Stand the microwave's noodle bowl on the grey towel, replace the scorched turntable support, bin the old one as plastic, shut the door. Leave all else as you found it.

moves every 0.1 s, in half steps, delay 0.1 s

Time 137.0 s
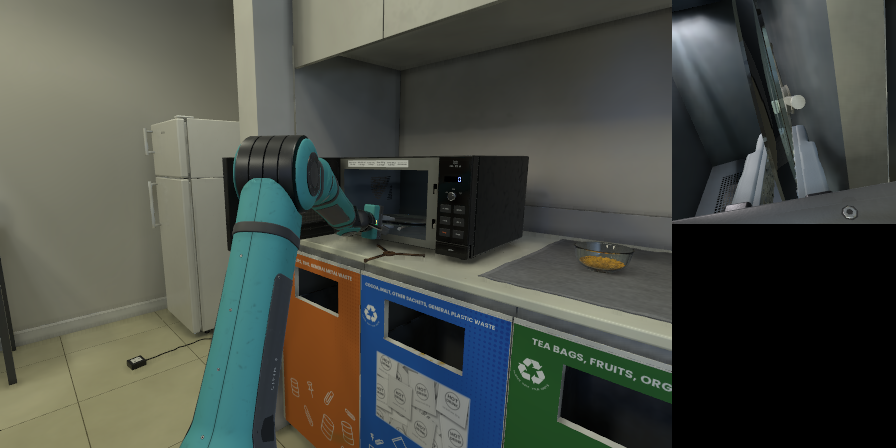C511 R548556562570516569489599489016

hold
hold
R501496499500500503518
hold
hold
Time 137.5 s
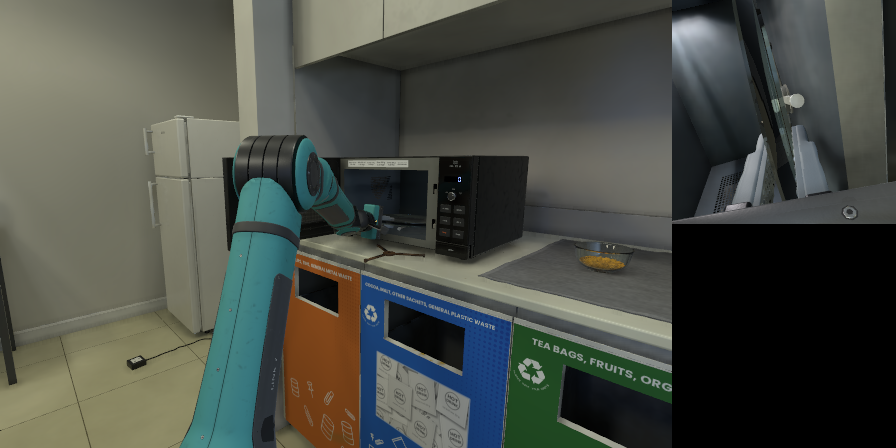C511 R548556562570517569488599488019

R499498499500500500500
R491498492
R480496481
R466496466
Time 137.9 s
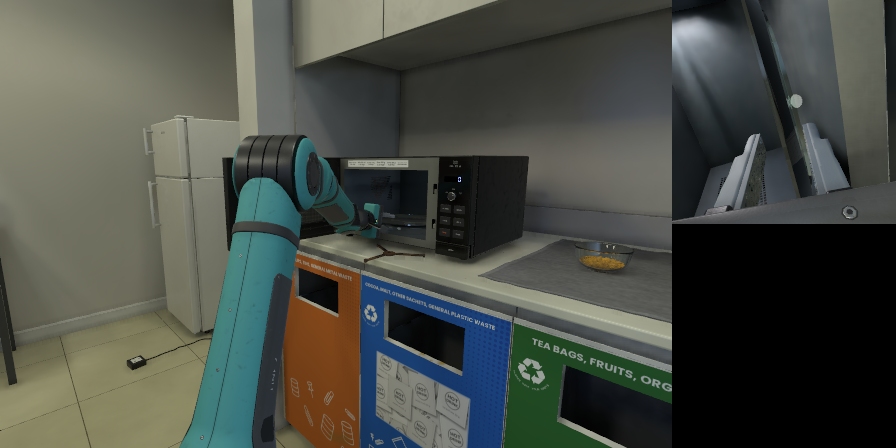C511 R548555562570518569487598488034

R456494454
R449490444503502506500
R444482434509504514500
R440474426512506525500
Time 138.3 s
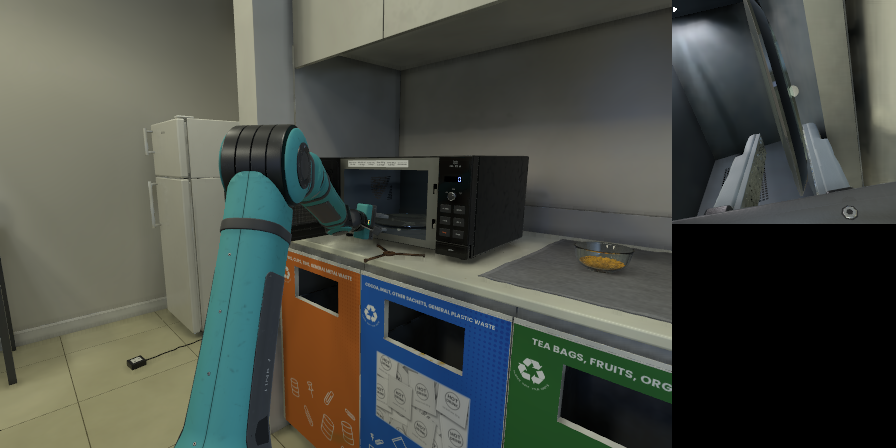C511 R540555555570518569486598489034

R440466419517506534500
R439462414522508540500
R439462411523508542500
R442462416523508542500
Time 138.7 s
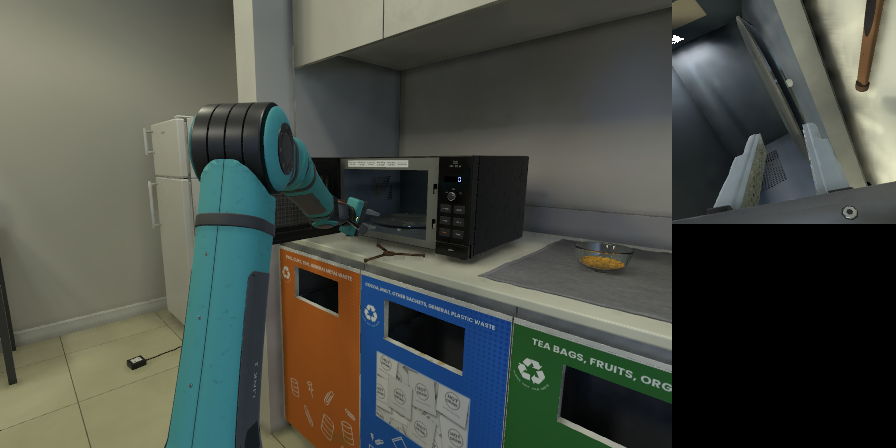C511 R530549542569524568468595500034

R450466418522510543500
R458470425524510541500
R467474433524512542500
R475478440524512539500
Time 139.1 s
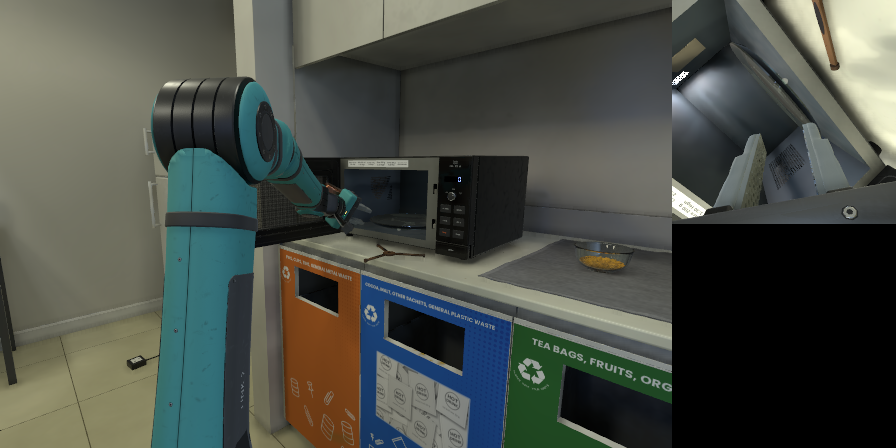C511 R522544529566531568447583514034

R484480444524514541500
R488484447524514540500
R491486448524516540500
R491486452524514538500
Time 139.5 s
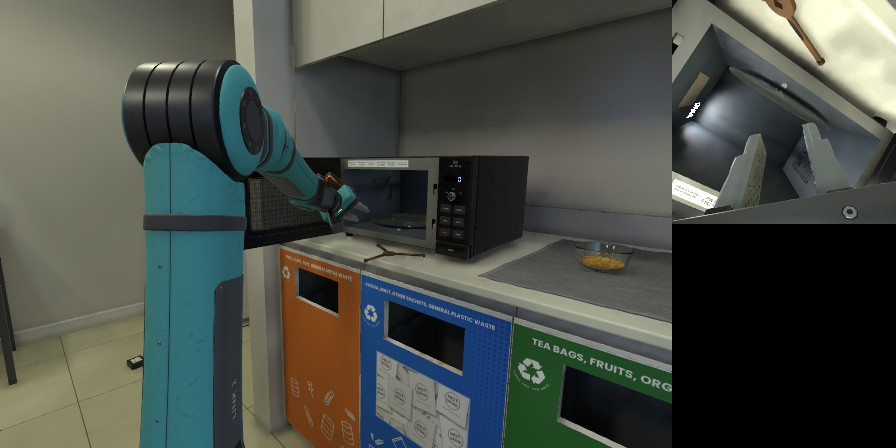C511 R519542519564536568431566530034

R492486458522514534500
R494490465518510527500
R495492473513508520500
R497494481508504514500
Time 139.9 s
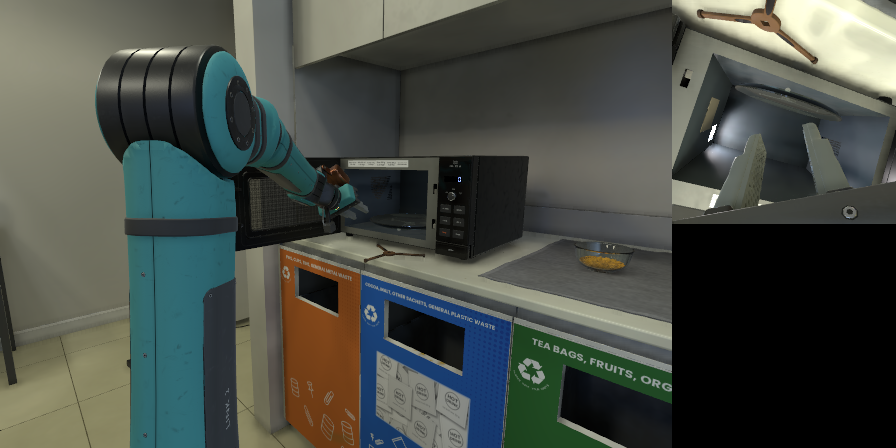C511 R518540513561540568423547542034

R499494489504502507500
hold
hold
hold
R503504496500504504500
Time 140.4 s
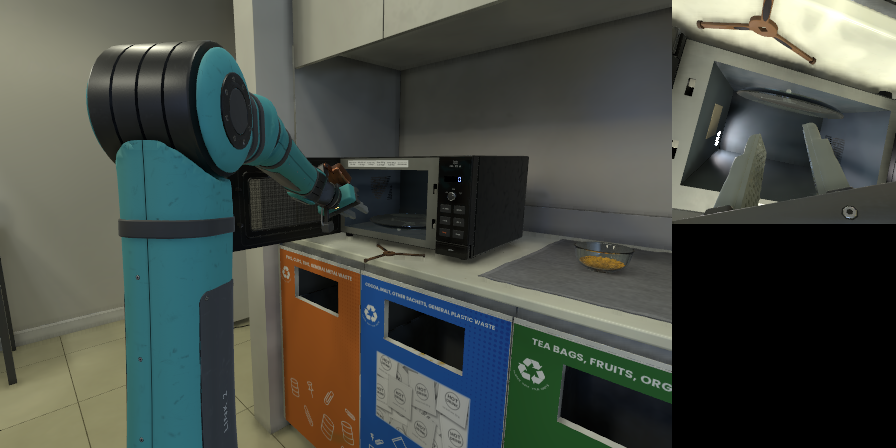C511 R517539511561541568421543544034

R506514494499508510500
R509526492499512519500
R512534489498516524500
R513538487496518528500
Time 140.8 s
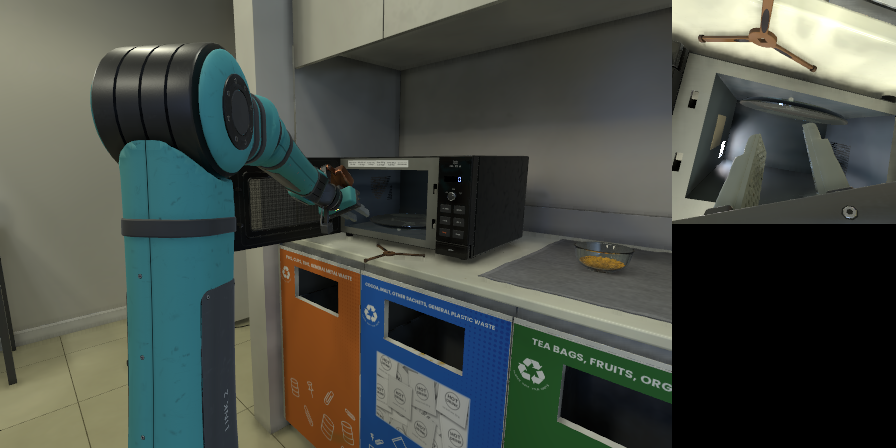C511 R518542511561545565421538548034

R515542486495520531500
R516544488496520531500
R516544487497522531500
R514542485497522531500
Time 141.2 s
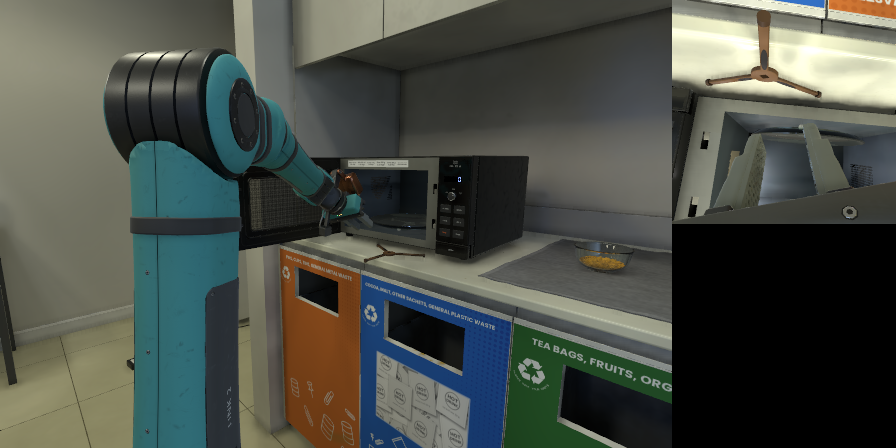C511 R521550509559557558421525556034

R514542485496520532500
R515542486496520531500
R513542487497520531500
R514542488496520529500
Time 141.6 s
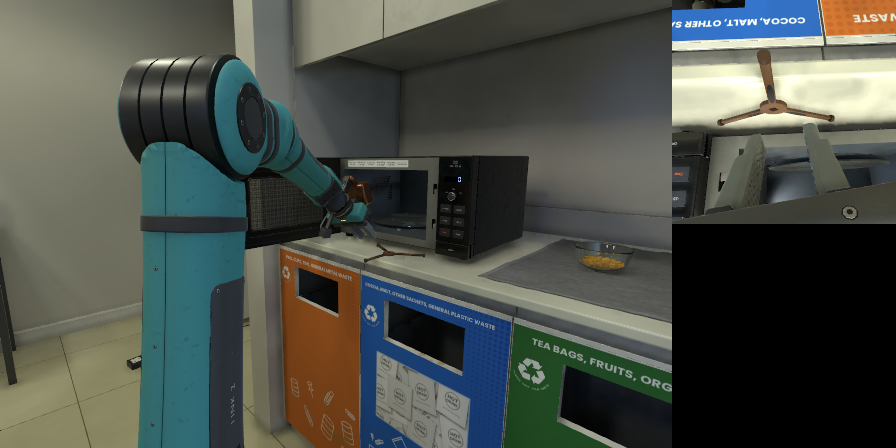C511 R523557507554568550425512565034

R512542487497520530500
R512546492496516525500
R513548496498512518500
R510546501499508510500
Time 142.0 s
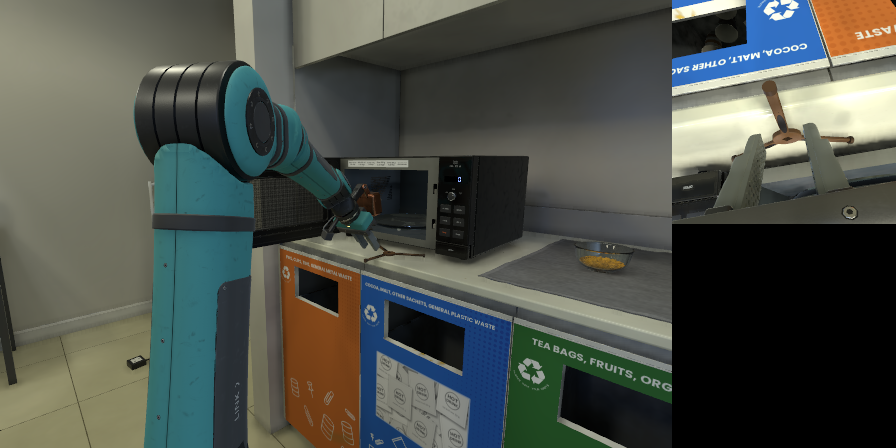C511 R525565505547577543431502572034

R509536503
R503520500
R501508499
hold
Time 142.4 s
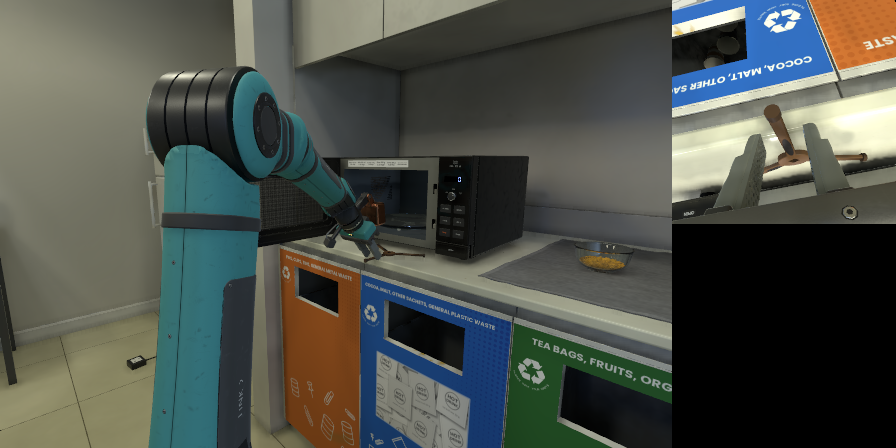C511 R527571506546579541433500574034

hold
R501498499500498500466
hold
hold
R499498499
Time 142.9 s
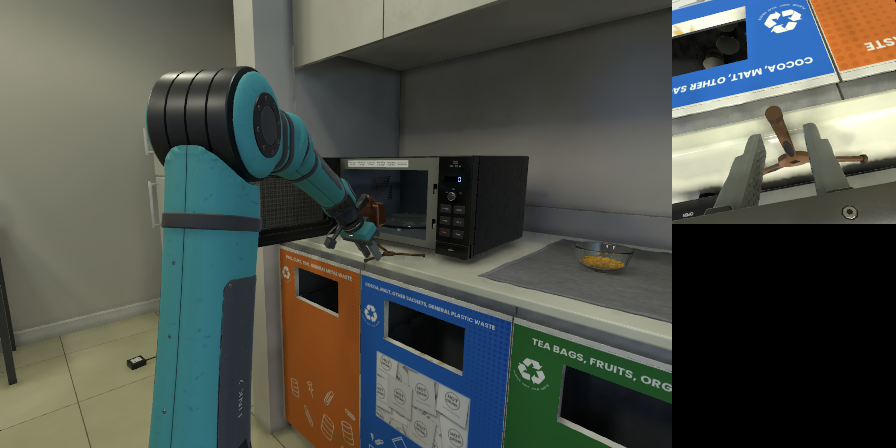C511 R527571506546579542432500574034

hold
hold
hold
hold
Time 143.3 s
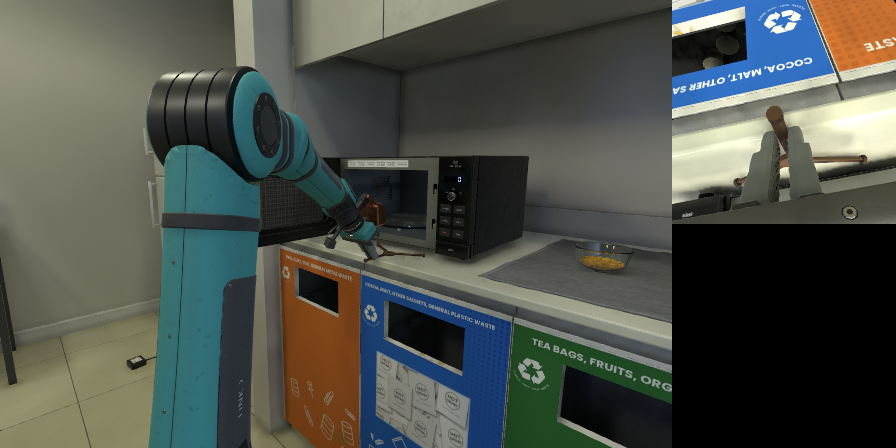C511 R527571506546579542432500574009

R500494497
R494478492
R488460486
R478444474495492493500
R471440463492484485500
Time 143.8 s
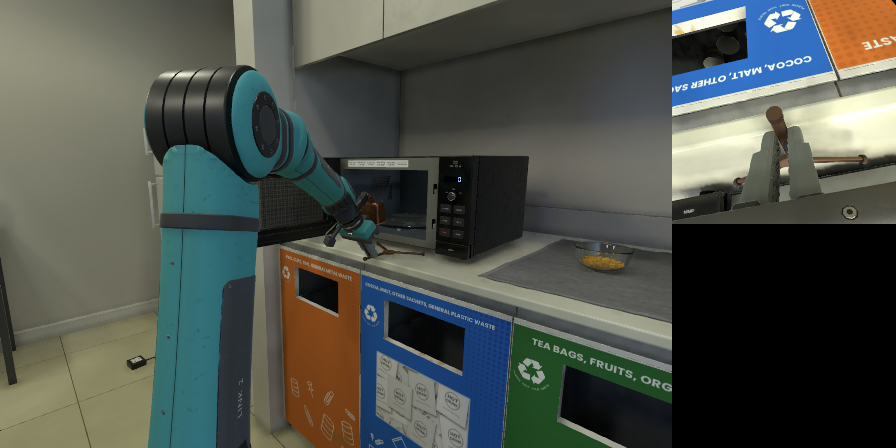C511 R526569505546579542432500574009

R469450457488476478500
R469464455487470473500
R469476455484468471500
R469480455484466469500
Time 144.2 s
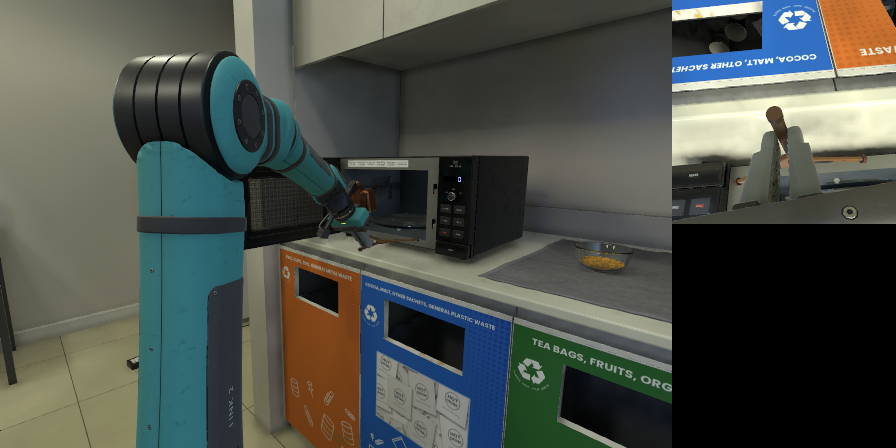C511 R521561499549576543425512565009

R467482455484466470500
R469480456483466470500
R469482456483466470500
R473484458483466471500
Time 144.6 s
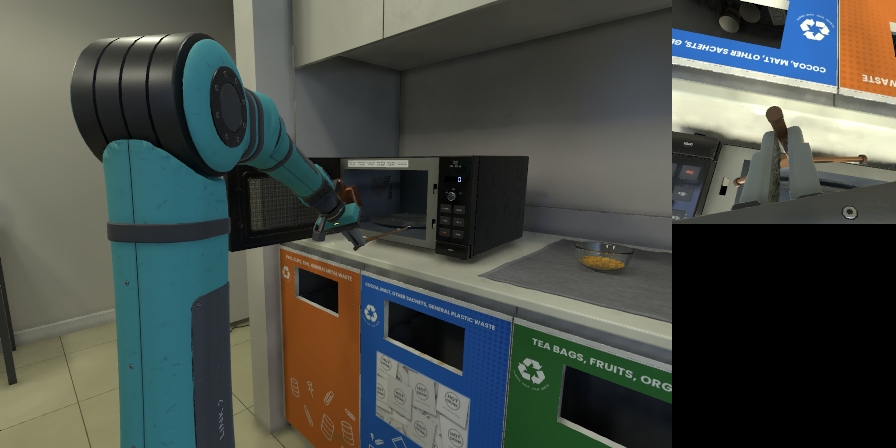C511 R516558492553571546418531547009

R481490463481468472500
R488496468481468471500
R494504474478470470500
R501510479475470470500
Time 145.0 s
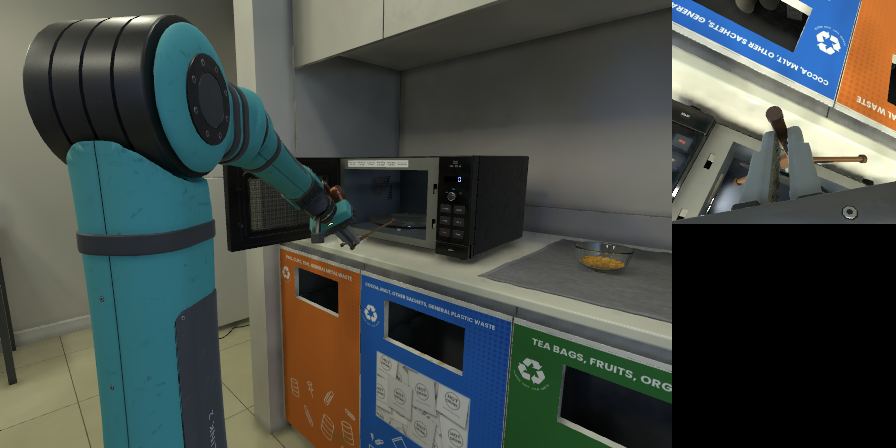C511 R512556486556567549417549527009

R507514480475472469500
R511516482476472470500
R512516482476472471500
R511516483476472470500
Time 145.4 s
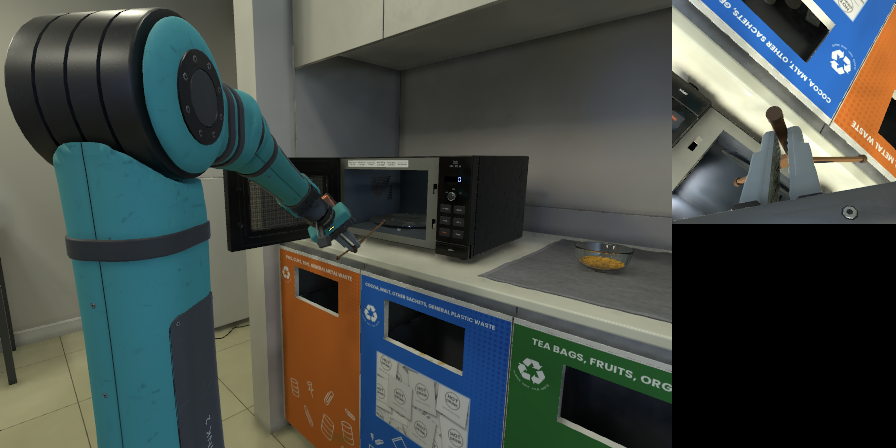C511 R513559483559564549425566505009

R510514484474472470500
R509516483474472470500
R509514483475472469500
R509516482475472470500
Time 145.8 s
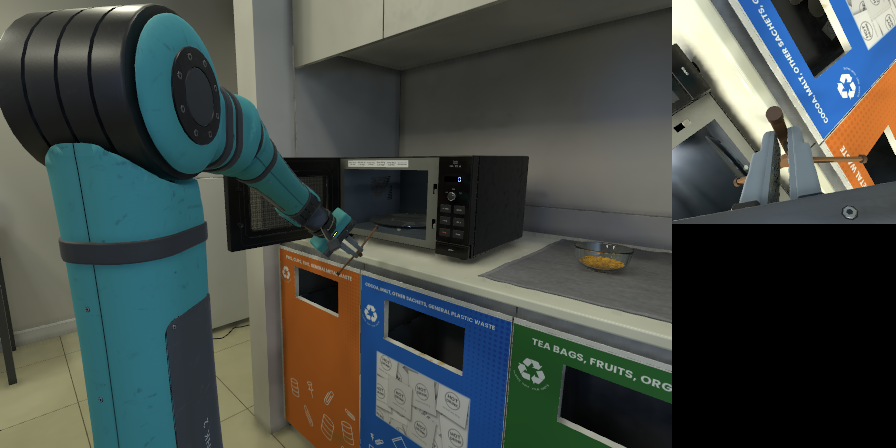C511 R515562480562561550438577483009

R508516484475472469500
R508516484475472469500
R508516484475472469500
R509516484475472471500
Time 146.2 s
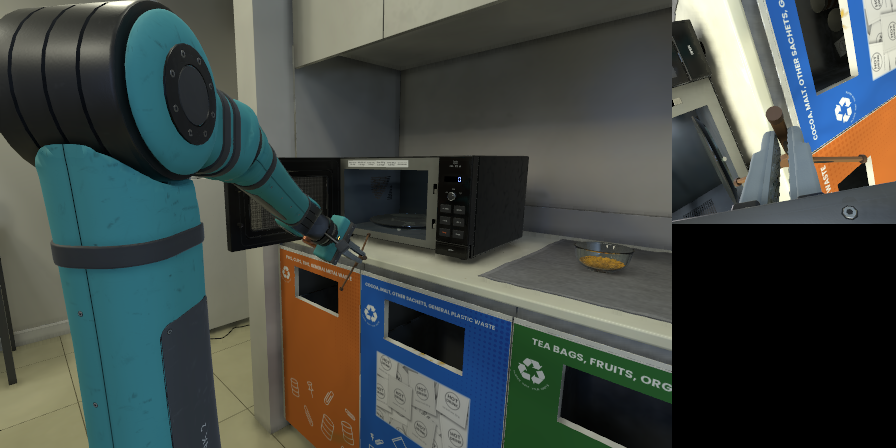C511 R516565478564557552457582463009

R509516483475472472500
R509516484475472471500
R509516484475472470500
R510516483475472469500
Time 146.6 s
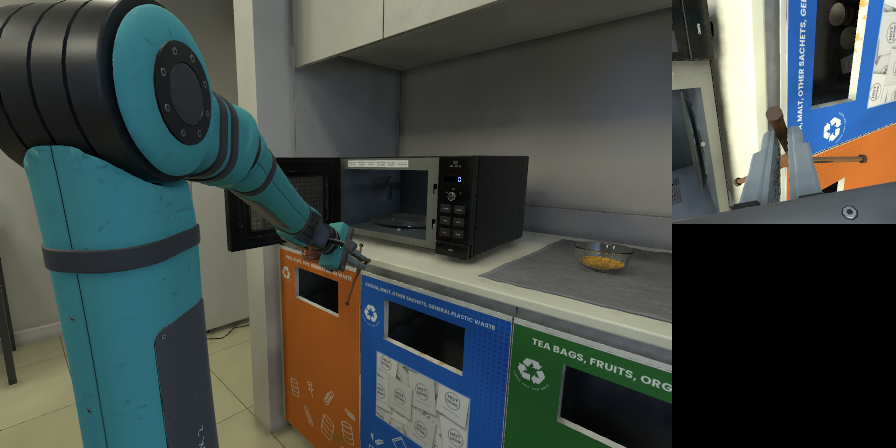C511 R518568475565554554478581445009

R512518484475474469500
R516522483475474468500
R519526483476476465500
R523530483475478463500
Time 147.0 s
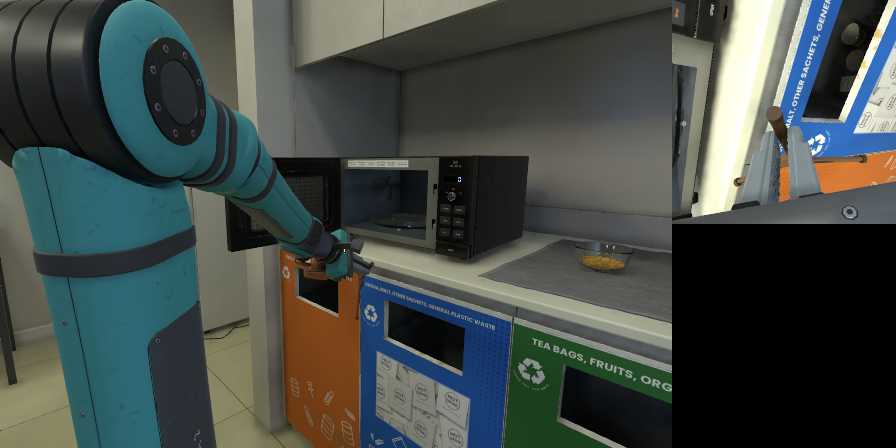C511 R520571473565550556502573432009

R526534481476482463500
R530536482477484463500
R532536482477484461500
R532536481477484461500
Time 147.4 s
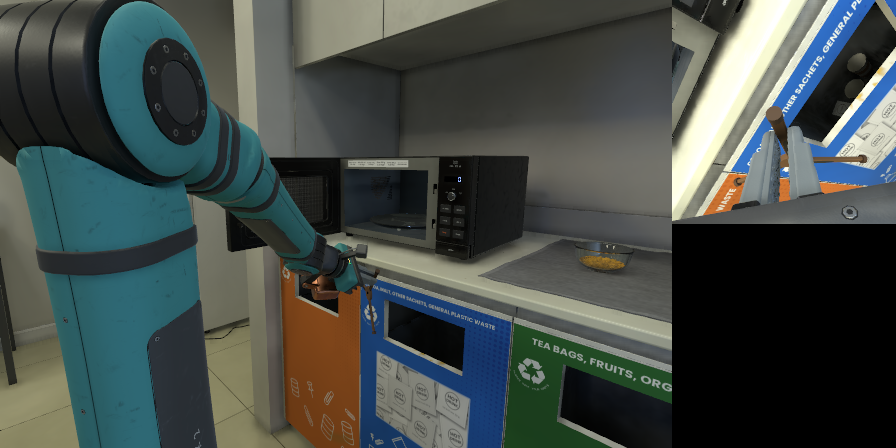C511 R524577470569544558525560424009

R531538482477482461500
R532538482478484462500
R534538481478484460500
R531538481479484460500
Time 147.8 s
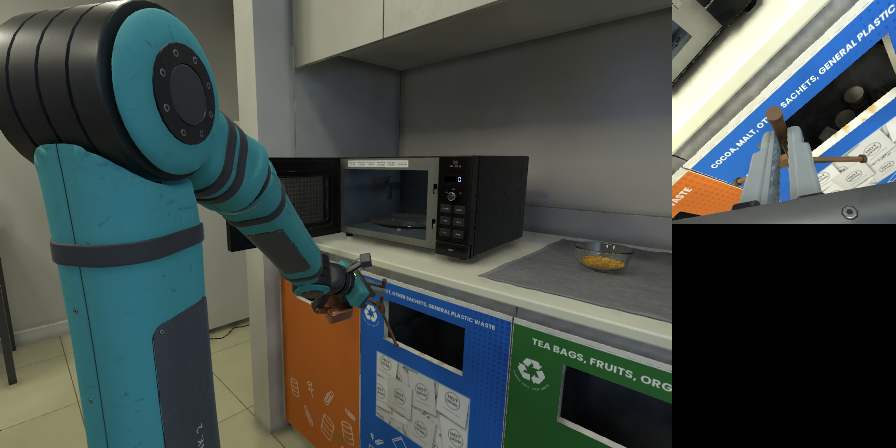C511 R529583468572536559544542421009

R529538483477484460500
R530538484478484461500
R528534485479484463500
R524530485481486468500
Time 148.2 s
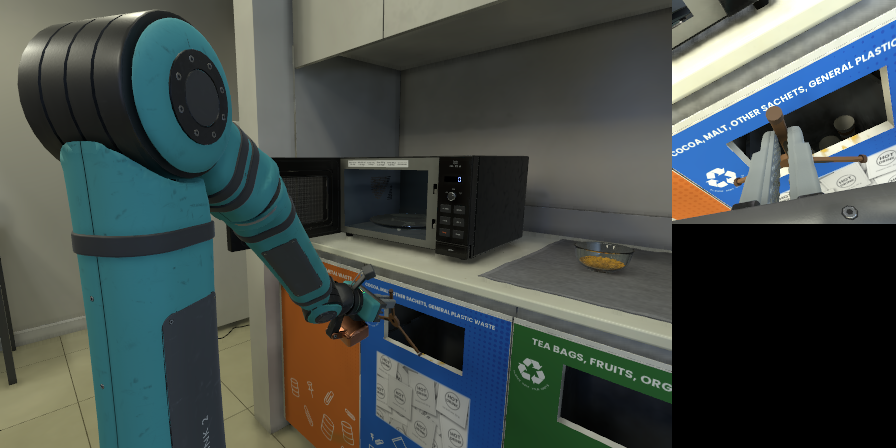C511 R535590465573527562559519422009

R517524488486490476500
R513516490490494484500
R508508494495496490500
hold
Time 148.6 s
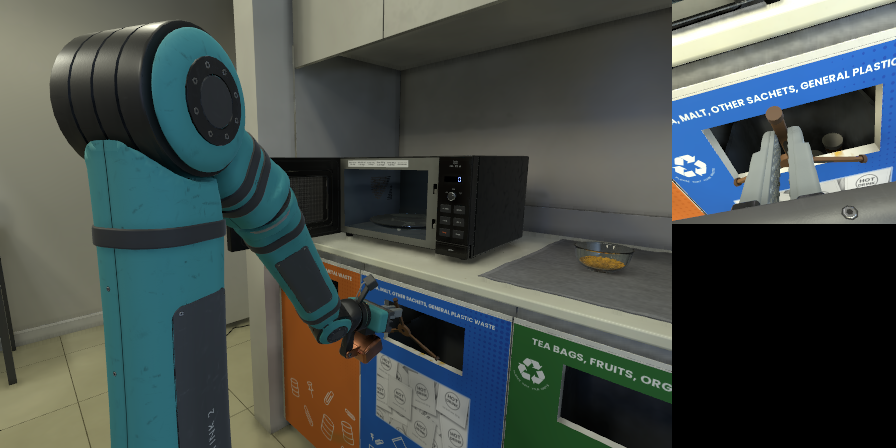C511 R538595463573522565566502425009

hold
hold
hold
R510506509503500497500
R522518520504500496500
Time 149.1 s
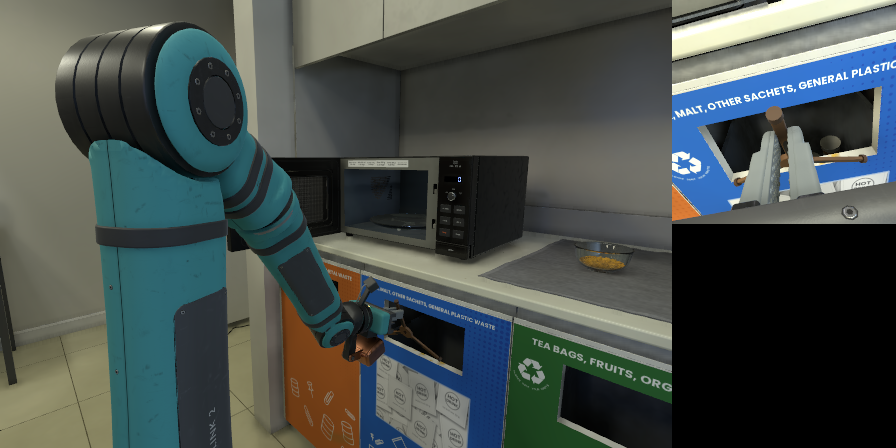C511 R539596463573521565567500426009

R541536535507500493500
R556548545509500490500
R566560552
R571566556504502496500
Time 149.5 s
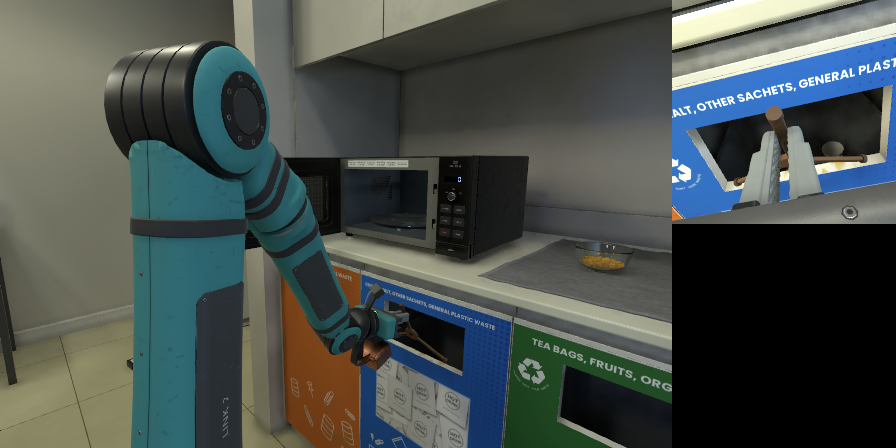C511 R544600467573516566567500426009

R572570552497502503500
R572572546492502509500
R574570528487502515500
R575568515483502519500
